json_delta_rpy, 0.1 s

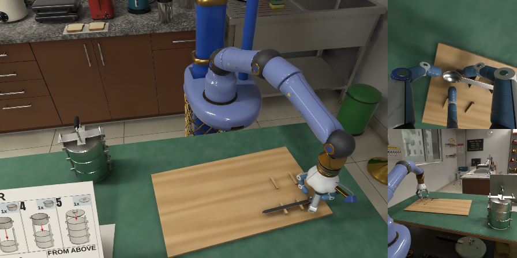R 665 141 23, -1 1 -100, -15 -99 -1, 46, tips 0 -31 133, 27 15 133, -27 15 133. Base. Camera 1105 -328 800, -73 14 -67, 20 98 0

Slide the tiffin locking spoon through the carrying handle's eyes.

{"arm": {"grip": 0.24, "thumb": {"thumb_x": 0.0, "thumb_y": 6.0, "thumb_z": 0.0}, "index": {"index_x": -5.0, "index_y": -3.0, "index_z": 0.0}, "middle": {"middle_x": 5.0, "middle_y": -3.0, "middle_z": 0.0}}}
